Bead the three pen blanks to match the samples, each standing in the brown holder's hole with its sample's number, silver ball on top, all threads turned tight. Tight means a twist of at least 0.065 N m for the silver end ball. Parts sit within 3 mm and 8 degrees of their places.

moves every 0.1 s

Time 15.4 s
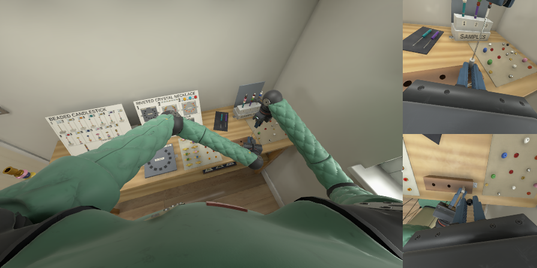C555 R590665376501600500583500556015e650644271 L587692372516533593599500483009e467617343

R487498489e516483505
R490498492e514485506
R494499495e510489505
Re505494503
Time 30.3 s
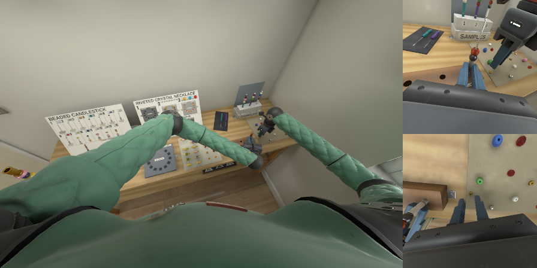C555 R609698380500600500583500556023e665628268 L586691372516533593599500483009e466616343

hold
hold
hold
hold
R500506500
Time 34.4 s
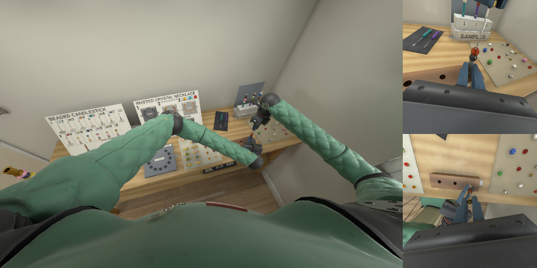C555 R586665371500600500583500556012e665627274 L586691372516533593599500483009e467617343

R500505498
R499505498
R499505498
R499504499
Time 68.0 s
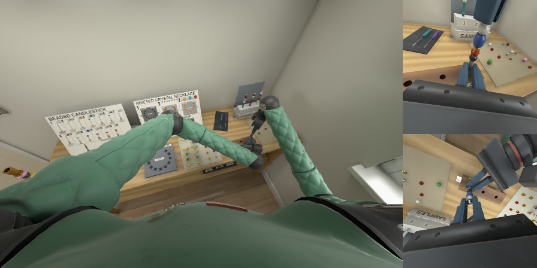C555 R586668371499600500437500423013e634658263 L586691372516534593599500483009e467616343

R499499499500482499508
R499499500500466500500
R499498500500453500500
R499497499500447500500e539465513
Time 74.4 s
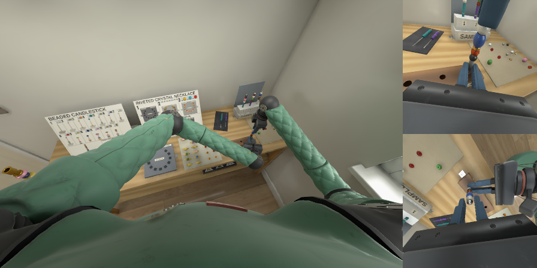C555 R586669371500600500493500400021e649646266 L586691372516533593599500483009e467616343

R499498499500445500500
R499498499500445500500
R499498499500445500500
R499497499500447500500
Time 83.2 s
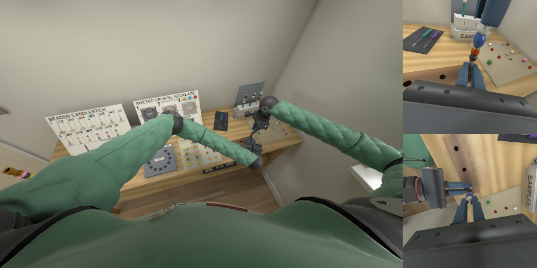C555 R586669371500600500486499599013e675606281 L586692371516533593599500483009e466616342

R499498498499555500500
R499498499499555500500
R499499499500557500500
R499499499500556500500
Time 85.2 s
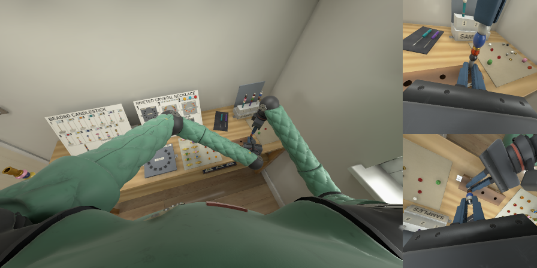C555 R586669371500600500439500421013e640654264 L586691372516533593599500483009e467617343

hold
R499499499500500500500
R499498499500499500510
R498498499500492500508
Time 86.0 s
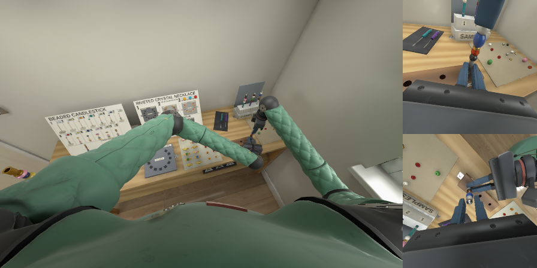C555 R586669371500600500475500403021e648647266 L586691372516533593599500483009e467616343

R499498499500446500500
R499498499500445500500
R499498499500446501500
R499497499500446501500
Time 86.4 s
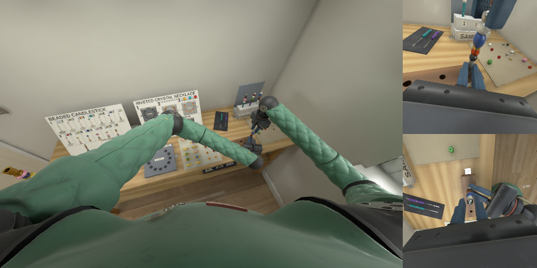C555 R586669371501600500549500413021e659634271 L586691372516533593599500483009e467616343

R499498499500445501500
R499498499500445500500
R499498499500446500500
R499498499500446500500
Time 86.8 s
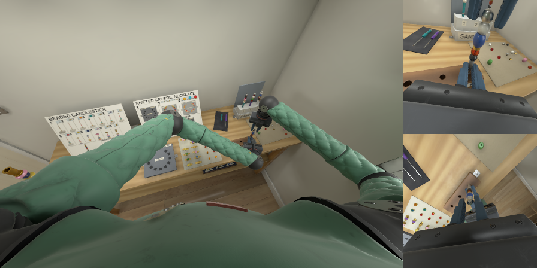C555 R586669371500600500596500473021e667623275 L586691372516533593599500483009e467616343

R499498499500446500500
R499498499500446500500
R499498499500445500500
R499498499500446500500
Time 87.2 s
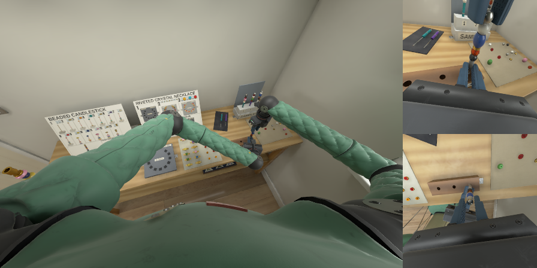C555 R586669371500600500592500538021e671615278 L586691372516533593599500483009e467616343

R499498499500446500500
R499498498500446500500
R499498499500447500500
R499498499500446500500
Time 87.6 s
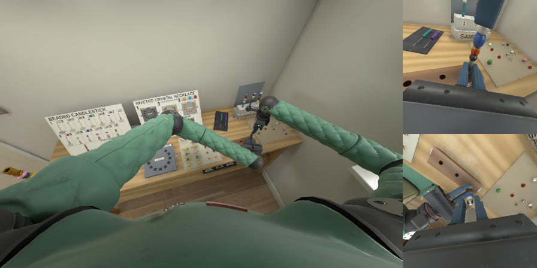C555 R586669371500600500531500595021e674608281 L586691372516533593599500483009e466616342

R498498499500445500500
R499498499500446500500
R499498499500446500500
R499498499500447500500
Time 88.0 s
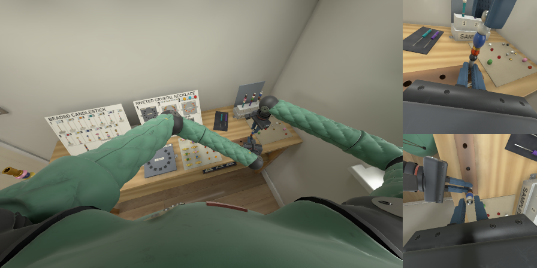C555 R586669371500600500456500590021e676603283 L586691372516533593599500483009e466616342

R499498499500445500500
R499498498500445500500
R499498499500453500479
R499498499500488500500
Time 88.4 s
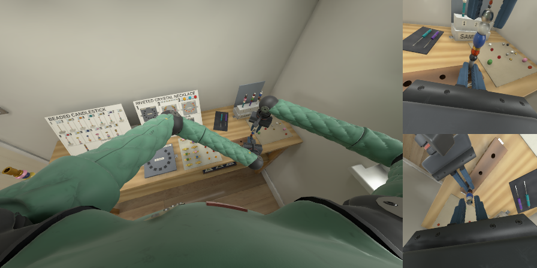C555 R586669370500600500407500537017e677599285 L586691371516533593599500483009e466616342

R499498499500527500500
R499499499500550500500
R499498499500555500500
R499498499500555500500
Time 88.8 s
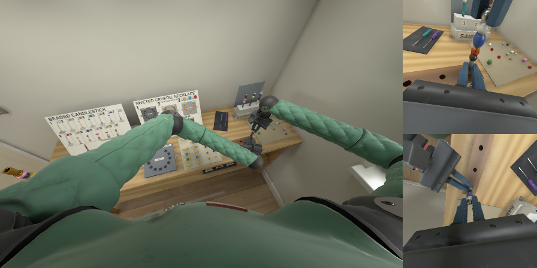C555 R586669370500600500439500579012e676602283 L586691371516533593598500483009e466616342

R499499499500553500500
R499499498500554499500
R499498498500554499500
R499498499500554500500
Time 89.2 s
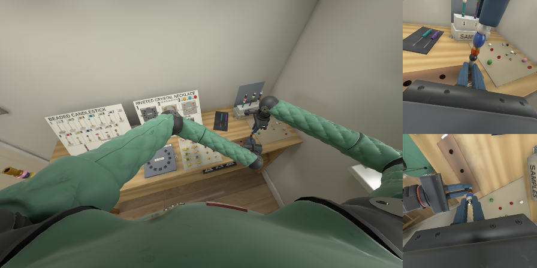C555 R586669370500600501511499599012e675607281 L586691371516533593599500483009e466616342

R500499499499554500500
R499499499499555500500
R499498498500554500500
R499498498500553500500
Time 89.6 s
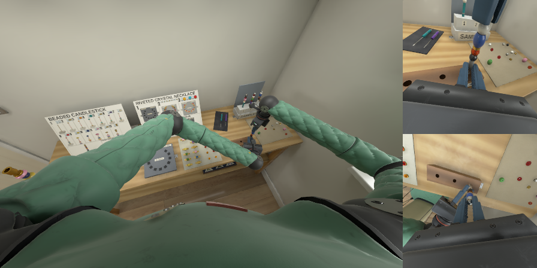C555 R586669371500600500577500564012e672613279 L586691371516533593599500483009e466616342

R499498499500553500500
R499499499500555500500
R499499499500554500500
R499498499500554500500
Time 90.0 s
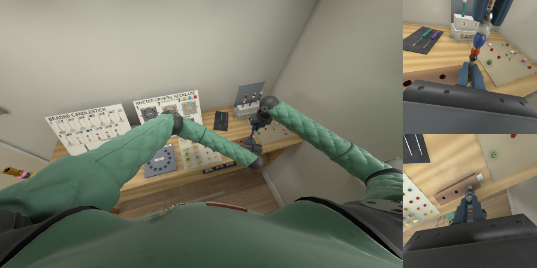C555 R586669371500600500600500494012e668621275 L586691371516533593598500483009e466616343

R499498499500555500500e485522495
R499498498500554500500
R499499499500555500500
R498499499500554500500
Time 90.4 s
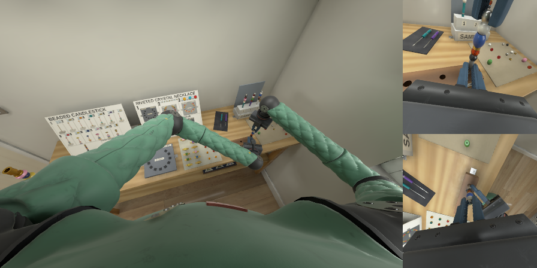C555 R586669371499600500568501426012e663630272 L586691372516533593598500483009e466616343

R499498499500554500500e479526495
R499498499500549500500e490511500
R499499499500543500500e501497504
R499498499500535500500e504492506
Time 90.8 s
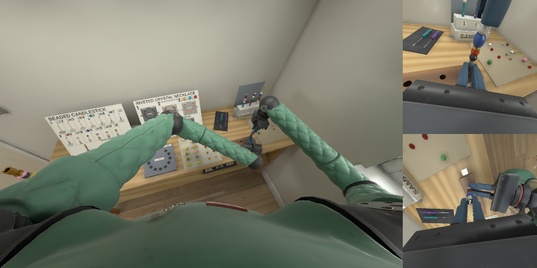C555 R586669371500600500505500400013e659635270 L586691372517533593598500482009e467616343

R499499498500529500500
R499498498500524500500
R498498499500519500500
R498498499500515500500e493507501
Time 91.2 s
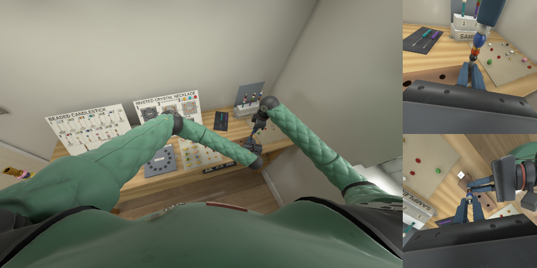C555 R586669371500600500470500405012e657637269 L586691372516533593598500482009e467616343

R499499499500512500500
R499499499500510500500
R499499499500509499500
R499498499500507499500
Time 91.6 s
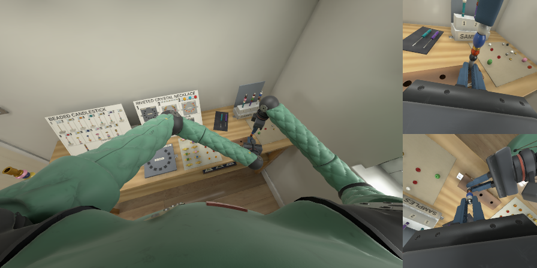C555 R586669371500600500456500410012e656639269 L586691372516533593598500483009e467616343

R499498499500506500500
hold
hold
L499498499500500500516
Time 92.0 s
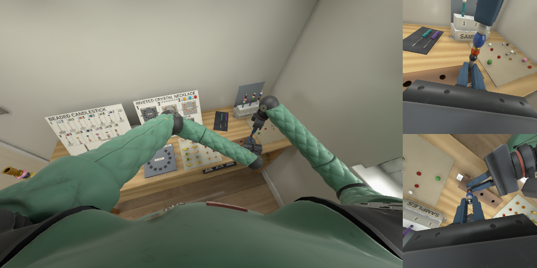C555 R586669371500600500452500412012e655640269 L586691372516533593598500482009e467616343

hold
hold
hold
L499498498
R499498499498501501500 L499497496
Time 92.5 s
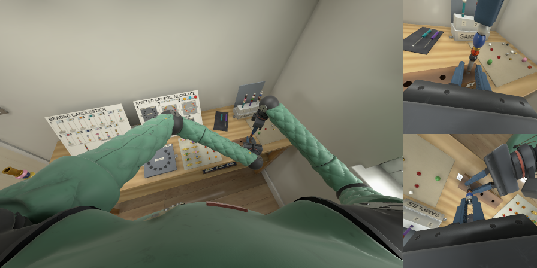C555 R586669371500600500452500413012e655640268 L586691372516533593598500482025e467616343

R498497500495501502500 L498495493
R498497500496501501500 L497494491
L497493490
R499499498 L498494490
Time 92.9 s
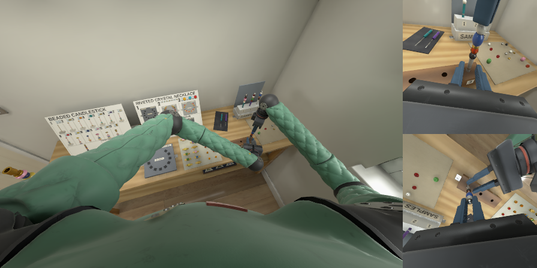C555 R586669371498600496450495413012e654641270 L586690369517533593598500482025e466616343

L498494490
R499500498 L498495492
R499499499 L498496494
L499497497
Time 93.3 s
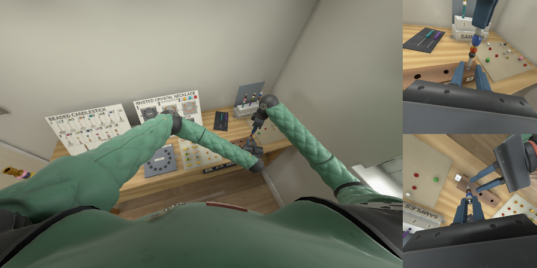C555 R586669371499600496450496413012e654641270 L585688366517533593598500482025e465616343

hold
hold
hold
R499498499499500501500
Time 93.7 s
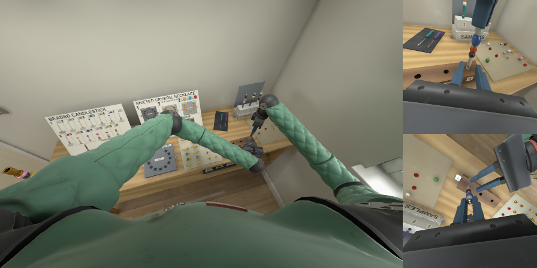C555 R586669371498600495450495413012e654641270 L585688366516533593598500482025e466616343

R499497500498500501500
R499498500498500501500
R499499499
hold
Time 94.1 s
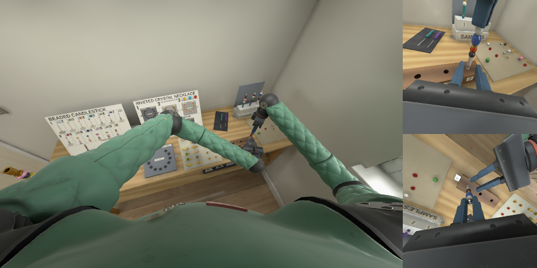C555 R586669371497600493450493413012e653641271 L585688366516533593598500482025e466616343

R499499498
hold
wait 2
R499499499500500500514
hold
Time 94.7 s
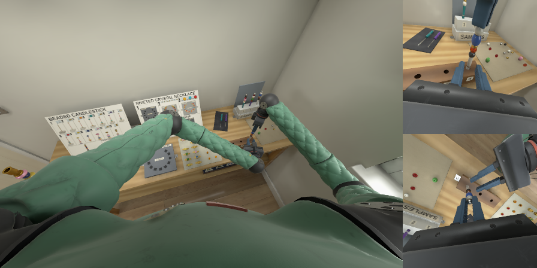C555 R586669371497600494450493413018e653641271 L585688366516533593598500482025e466616343

hold
hold
hold
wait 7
R499498499504500498504
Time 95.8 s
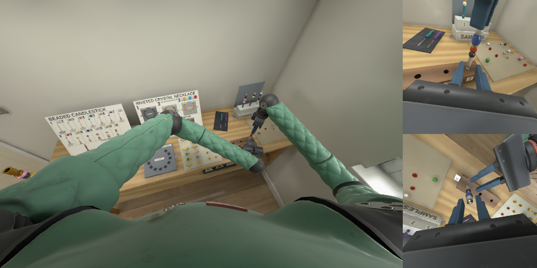C555 R586669371497600494450493413026e653641271 L585688366516533593598500482025e466616343

R499498500507496497500
R499498500505478498500
R499498500502459500500
R500498500501447500500
